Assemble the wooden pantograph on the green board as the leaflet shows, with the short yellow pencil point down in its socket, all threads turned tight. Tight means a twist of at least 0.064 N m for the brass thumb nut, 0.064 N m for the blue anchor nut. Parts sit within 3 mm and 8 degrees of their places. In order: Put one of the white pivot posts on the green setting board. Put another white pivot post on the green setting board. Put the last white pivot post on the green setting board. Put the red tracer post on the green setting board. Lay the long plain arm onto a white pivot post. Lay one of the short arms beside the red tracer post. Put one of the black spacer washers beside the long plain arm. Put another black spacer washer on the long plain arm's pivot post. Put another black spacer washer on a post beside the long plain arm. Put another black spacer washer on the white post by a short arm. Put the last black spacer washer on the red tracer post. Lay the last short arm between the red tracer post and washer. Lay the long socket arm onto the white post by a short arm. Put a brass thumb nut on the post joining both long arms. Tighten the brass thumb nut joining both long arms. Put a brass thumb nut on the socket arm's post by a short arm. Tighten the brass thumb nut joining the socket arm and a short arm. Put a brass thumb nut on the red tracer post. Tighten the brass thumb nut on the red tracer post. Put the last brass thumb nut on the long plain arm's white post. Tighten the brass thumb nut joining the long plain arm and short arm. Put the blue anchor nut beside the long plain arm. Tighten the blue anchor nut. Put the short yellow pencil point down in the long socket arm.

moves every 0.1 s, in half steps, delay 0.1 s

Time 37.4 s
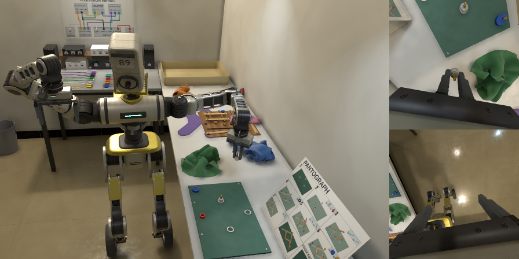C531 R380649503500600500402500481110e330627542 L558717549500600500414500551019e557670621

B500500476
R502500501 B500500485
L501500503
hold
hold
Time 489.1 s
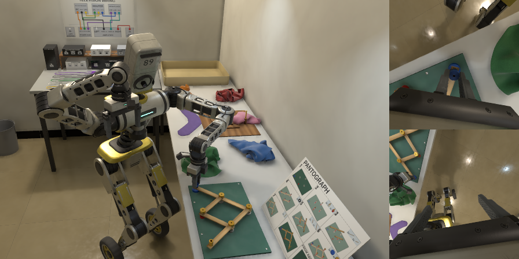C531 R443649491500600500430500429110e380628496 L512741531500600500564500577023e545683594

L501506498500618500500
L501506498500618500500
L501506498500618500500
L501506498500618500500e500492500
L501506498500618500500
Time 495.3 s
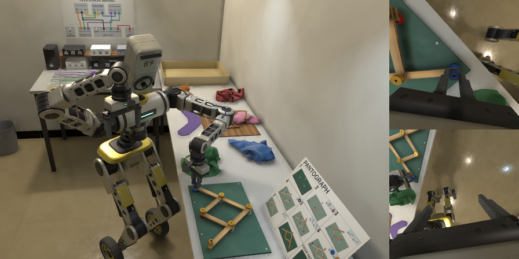C531 R443649491500600500430500429110e380628496 L512741530500600500434500575024e545684595

L500500500500572500500
L500500500500606500500
L500500500500618500500
L500500500500620500500
L500500500500618500500
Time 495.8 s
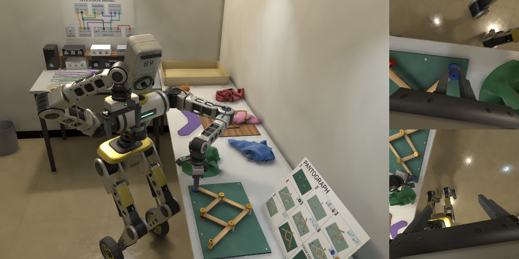C531 R443649491500600500430500429110e380628496 L512741531500600500506500600024e545683595

L500500500500618500500
L500500500500620500500
L501500498500620500500
L501500498500618500500
L501500498500618500500
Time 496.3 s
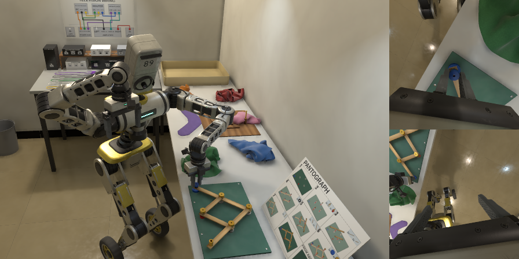C531 R443649491500600500430500429110e380628496 L512741531500600500591500541024e545683594

L501500498498620499500
L500500500498620499500
L500500500500618500500e500492500
L502500501500618500500
L502500501500620500500
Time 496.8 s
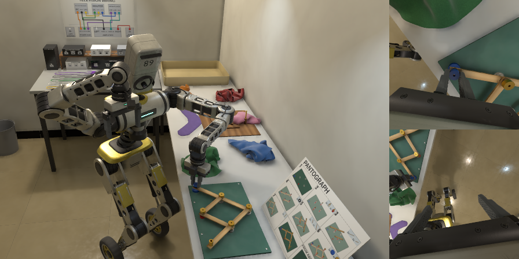C531 R443649491500600500430500429110e380628496 L512741530500600500578500438023e545681594

L502500501500620500500
L502500501500618500500
L502500501500618500500
L502500501500618500500
L503500499500620500500
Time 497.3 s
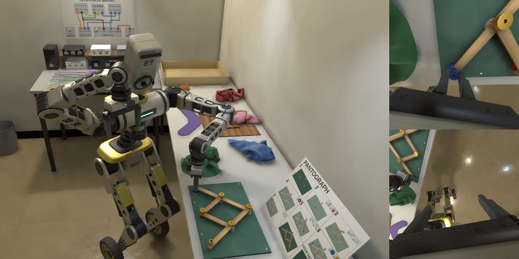C531 R443649491500600500430500429110e380628496 L512742531500600500470500405023e545681594

L503500499500620500500
L503500499500618500500
L501500498498618499500
L501500498498618499500
L501500498500620500500
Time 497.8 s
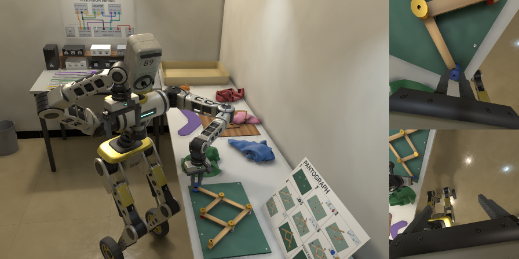C531 R443649491500600500430500429110e380628496 L512742531500600500402500483023e546680594

L501500498500594500500
L501500498498546499500
L501500498498512499500
hold
L501500498500500500500
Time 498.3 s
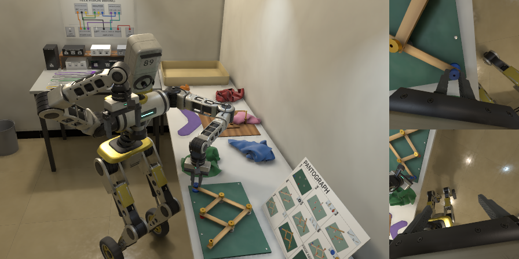C531 R443649491500600500430500429110e380628496 L512742531500600500403500525023e545680594

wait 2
L501500498500500500511
hold
L498500499
hold
L500500500500472500500
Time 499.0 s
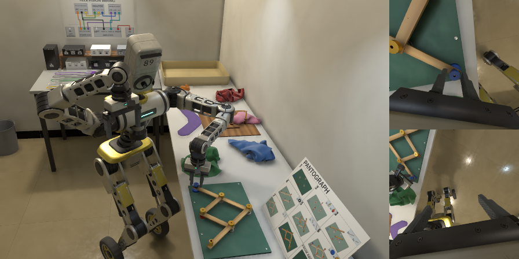C531 R443649491500600500430500429110e380628496 L512742530500600500403500526034e545680594

L500500500500426500500
L500500500500394500500e500498500
L500500500500384500500
L500500500500380500500
L499502502500380500500
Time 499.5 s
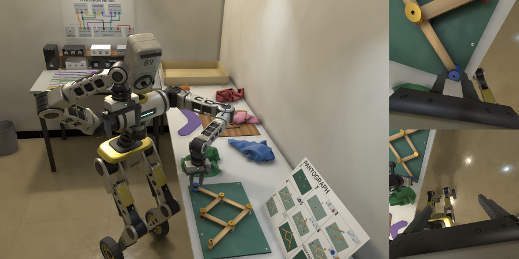C531 R443649491500600500430500429110e380628496 L512741530500600500408500460034e545680594

L499500502500380500500
L500500500500380500500e499498497
L500500500500382500500
L500500500500382500500
L500500500500380500500
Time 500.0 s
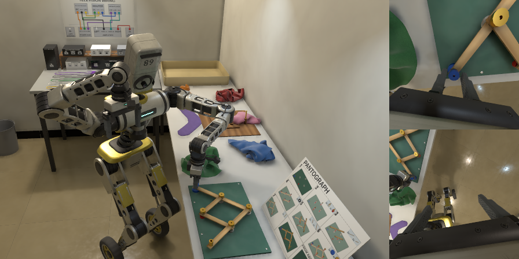C531 R443649491500600500430500429110e380628496 L512742530500600500494500400034e545680594

L500500500500380500500
L500500500500382500500
L500500500500382500500
L500500500500380500500e499498497
L500500500500380500500
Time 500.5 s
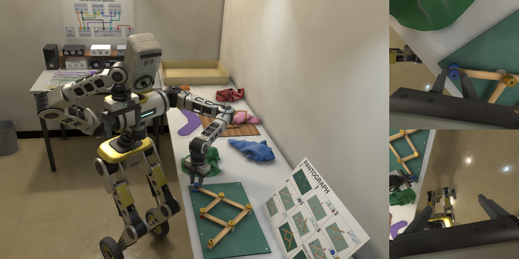C531 R443649491500600500430500429110e380628496 L512742530500600500586500449034e545682594

L500500500500380500500
L500500500500382500500
L500500500500382500500
L500500500500380500500
L500500500500380500500
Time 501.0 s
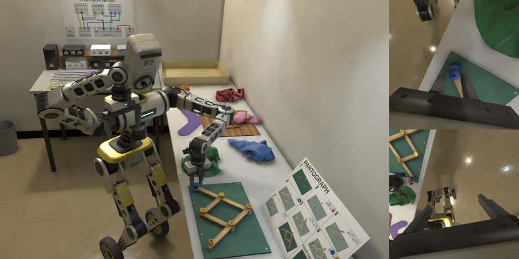C531 R443649491500600500430500429110e380628496 L512742530500600500585500553034e545682595

L500500500500380500500e499502497
L500500500502382501500
L500500500502382501500
L500500500500380500500
L500500500500380500500
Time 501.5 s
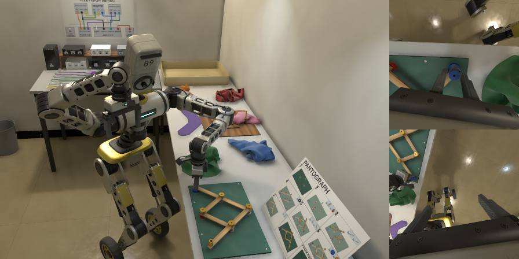C531 R443649491500600500430500429110e380628496 L512742530500600500480500598034e545684595

L500500500500408500500
L500500500500454500500
hold
hold
L500500500500500500467
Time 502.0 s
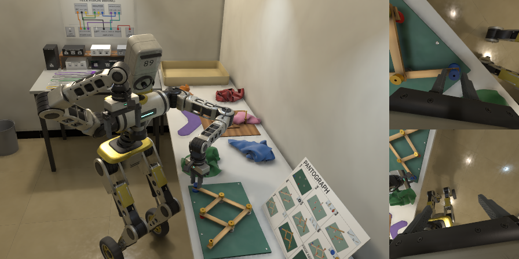C531 R443649491500600500430500429110e380628496 L512742530500600500433500574034e545685595

hold
hold
hold
L500500500500508500500
L500500500500550500500
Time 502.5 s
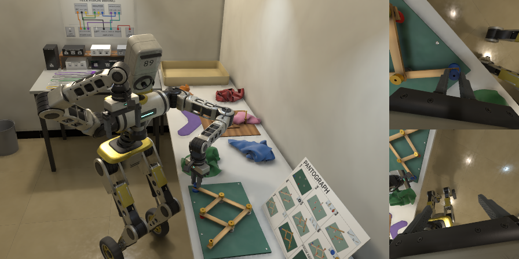C531 R443649491500600500430500429110e380628496 L512742530500600500433500574024e545685595

L500502500500594500500e501488498
L500502500500614500500
L500500500500618500500
L500500500500618500500
L500502500500620500500
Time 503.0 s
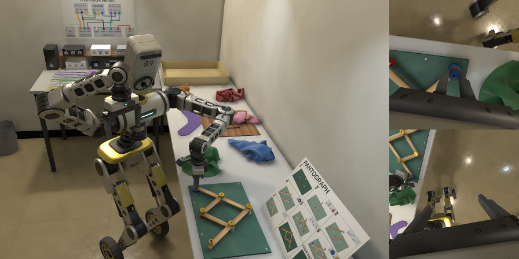C531 R443649491500600500430500429110e380628496 L512742531500600500505500600024e545683594

L500500500498620499500
L500500500498620499500
L500500500500618500500
L500502500500618500500
L500500500500620500500
